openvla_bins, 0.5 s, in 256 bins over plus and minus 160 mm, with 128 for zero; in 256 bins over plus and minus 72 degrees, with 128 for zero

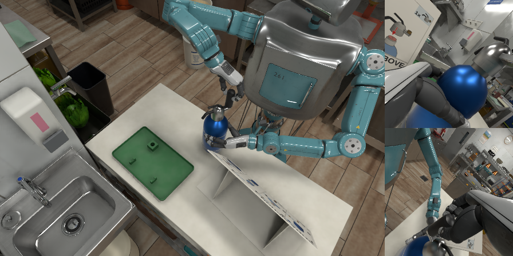R 134 -121 924, 6 58 81, 80 46 -38, 22, tips 14 29 124, 24 66 125, 6 66 125. L 98 5 1070, -68 -54 49, 73 -57 38, 94, tips 15 9 124, 21 -100 125, 4 -99 127. Camera 1030, 2 -55 -83

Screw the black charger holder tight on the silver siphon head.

129 128 128 127 177 202 20 128 128 128 128 128 128 128 128 128 128 128 128 128 128 128 211 128 128 128 128 128 128 128 128 128
